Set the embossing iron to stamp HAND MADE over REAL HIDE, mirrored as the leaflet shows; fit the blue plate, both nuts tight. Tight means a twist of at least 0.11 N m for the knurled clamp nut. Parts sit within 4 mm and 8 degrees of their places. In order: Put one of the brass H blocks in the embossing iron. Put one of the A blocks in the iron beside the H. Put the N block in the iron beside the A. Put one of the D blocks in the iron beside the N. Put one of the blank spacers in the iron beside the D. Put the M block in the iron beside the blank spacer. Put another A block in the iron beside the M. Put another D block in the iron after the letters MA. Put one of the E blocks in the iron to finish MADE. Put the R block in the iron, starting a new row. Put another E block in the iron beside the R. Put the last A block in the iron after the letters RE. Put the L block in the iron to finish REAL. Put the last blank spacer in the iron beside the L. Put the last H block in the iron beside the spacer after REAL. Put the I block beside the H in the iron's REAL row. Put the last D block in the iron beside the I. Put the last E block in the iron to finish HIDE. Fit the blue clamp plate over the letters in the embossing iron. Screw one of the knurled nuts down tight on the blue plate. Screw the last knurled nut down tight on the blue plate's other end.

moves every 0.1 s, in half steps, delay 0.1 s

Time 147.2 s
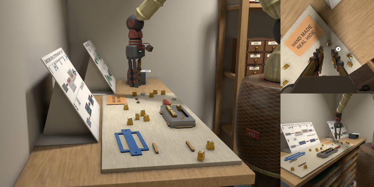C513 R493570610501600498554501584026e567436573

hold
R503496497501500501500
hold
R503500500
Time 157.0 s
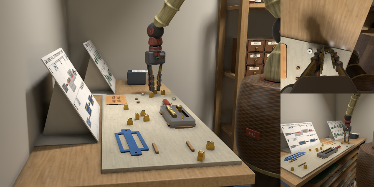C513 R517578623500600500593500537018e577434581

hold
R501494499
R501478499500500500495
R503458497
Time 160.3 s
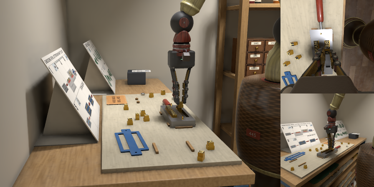C513 R536570528501600499599499512014e595414533

R503506503
R502508504
R500508503
R501508501
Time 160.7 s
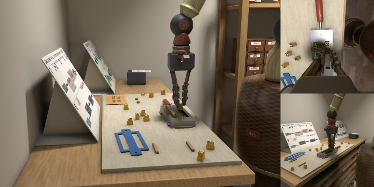C513 R537572528501600500599499512014e594415533

R501506501
R501506501
R501506501
hold
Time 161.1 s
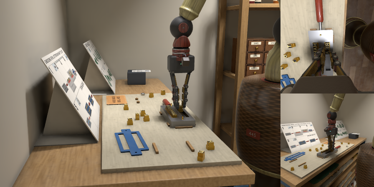C513 R536574528501600499599499512014e592416533

hold
R501498501
hold
hold
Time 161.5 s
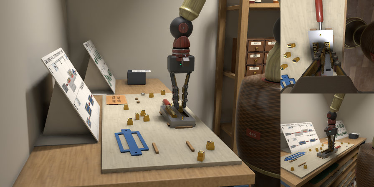C513 R536574528501600500599499512014e592416533

hold
R501496501
hold
hold
hold
R501498501500500500514
R501498501500500500512
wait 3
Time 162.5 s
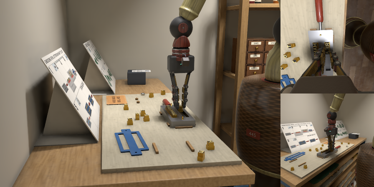C513 R536574528501600499599499512015e592416533

hold
hold
hold
R501494499500496500500
R497480497501482501500
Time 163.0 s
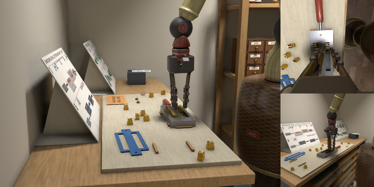C513 R536574529501600499599499512026e592416533

R488468495501460501500
R478470491500430503500
R471480487500408500500
R467490486500398500500
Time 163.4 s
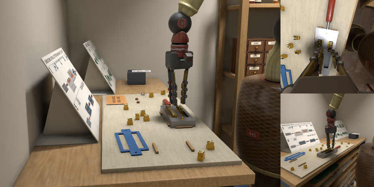C513 R534569527500600500592500540026e594415533

R464494486500396500500
R465496487500396500500
R467494486500396500500
R470496486500396500500
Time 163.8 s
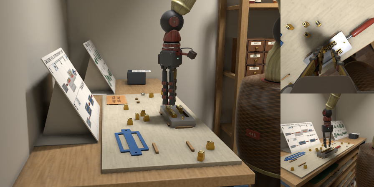C513 R526568524501600500540500592026e590416531

R467496486499396501500
R467496486499396501500
R465496484501394501500
R468496484501394501500
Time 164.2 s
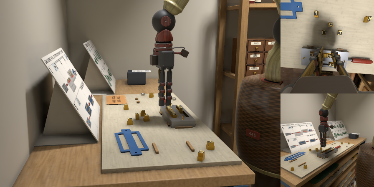C513 R519568521501600500466501594026e585418530

R468496484500396500500
R467496486499396501500
R468498487499396501500
R467500486499396501500
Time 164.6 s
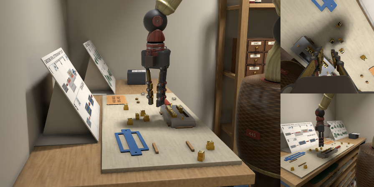C513 R512568517501600500410501544026e581421528

R470506486501402501500
R477520490501426501500
R487526493499452501500
R497518497499478501500
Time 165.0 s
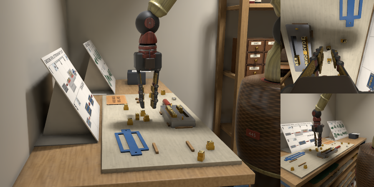C513 R505570515501600500402501478026e576424526

hold
hold
R503496500500500500500
hold
